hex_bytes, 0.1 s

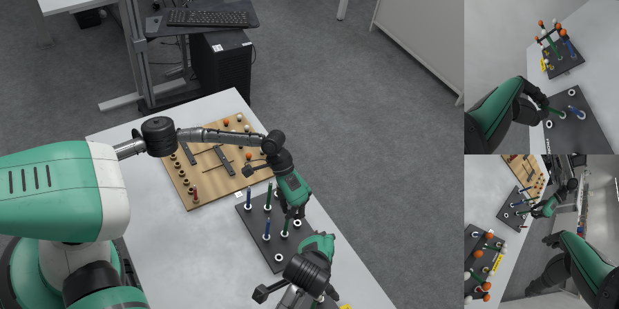R 204 883 396, 54 84 -4, -15 13 98, 96, tips 15 -12 123, 21 106 124, 4 106 125, -13 107 122, -28 104 102. L 164 1067 651, 1 100 -3, -60 2 80, 5, tips 15 -35 124, 24 -53 126, 6 -57 125, -10 -43 56, -22 -41 52. Base. Camera 1211, 0 78 63, 100 -1 0

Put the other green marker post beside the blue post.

800800800800800800000800800800800800800800800800800800800800800800800800800800800800E6980080E8028017F38008007F2802800800800800800800800800800
